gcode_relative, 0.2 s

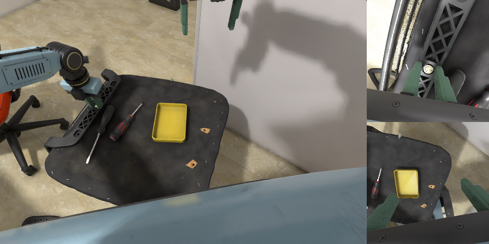R 521 -156 844, 0 0 -100, 0 -100 0, 110. L 551 229 573, 1 0 -100, -35 -94 -1, 23. Camera 89 -13 1111, 52 -9 -85, -18 -98 0

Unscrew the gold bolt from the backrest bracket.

T2 G91 G1 X0.0 Y-0.1 Z0.0 A0.1 B0.1 C-0.2 S23.3
